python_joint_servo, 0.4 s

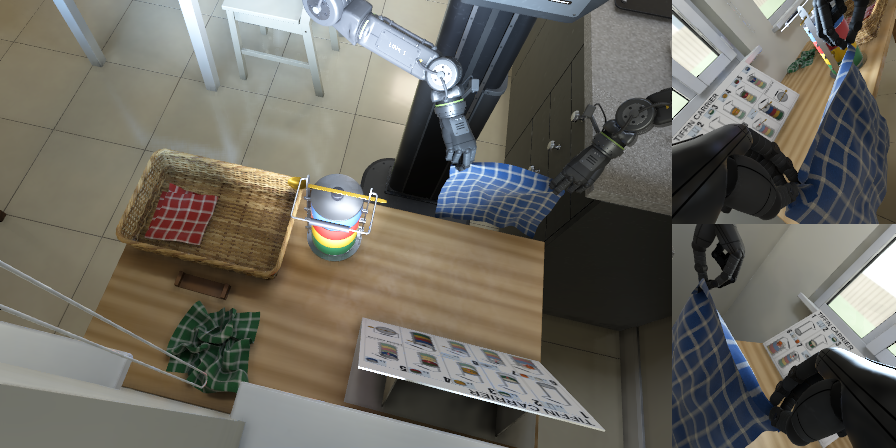R joints -14 33 -65 122 -38 -48 52, 225 1 206, 20 13 -97, 81 53 24, 0, tips 14 36 102, 20 48 104, 6 48 104, -8 36 47, -19 35 43. L joints 28 76 -107 125 -49 -34 100, 225 232 196, 8 -6 -99, -82 57 -10, 0, tips 13 -37 102, 20 -47 104, 5 -47 104, -9 -36 47, -18 -35 43. Torso joints 940. Base. Camera 841 -185 1069, -42 -5 -91, -22 97 4
right.servo_j([-0.245, 0.573, -1.136, 2.121, -0.656, -0.838, 0.908])
right.gripper.move(0.000)
right.move_thumb(0.014, 0.036, 0.102)
right.move_index(0.020, 0.048, 0.104)
right.move_middle(0.006, 0.048, 0.104)
right.move_ring(-0.008, 0.036, 0.047)
right.move_little(-0.019, 0.035, 0.043)
left.servo_j([0.486, 1.333, -1.867, 2.175, -0.863, -0.602, 1.745])
left.gripper.move(0.000)
left.move_thumb(0.013, -0.037, 0.102)
left.move_index(0.020, -0.047, 0.104)
left.move_middle(0.005, -0.047, 0.104)
left.move_ring(-0.009, -0.036, 0.047)
left.move_little(-0.018, -0.035, 0.043)
torso.move(0.940)
base.move(0.000, 0.000, 0.000)

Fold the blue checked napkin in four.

right.servo_j([-0.216, 0.556, -1.121, 2.088, -0.622, -0.834, 0.904])
right.move_thumb(0.013, 0.039, 0.101)
right.move_index(0.019, 0.047, 0.104)
right.move_middle(0.005, 0.047, 0.103)
right.move_ring(-0.008, 0.035, 0.047)
right.move_little(-0.018, 0.035, 0.043)
left.servo_j([0.504, 1.308, -1.851, 2.140, -0.825, -0.582, 1.741])
left.move_thumb(0.013, -0.040, 0.101)
left.move_index(0.019, -0.045, 0.104)
left.move_middle(0.005, -0.045, 0.103)
left.move_ring(-0.009, -0.036, 0.046)
left.move_little(-0.018, -0.034, 0.044)
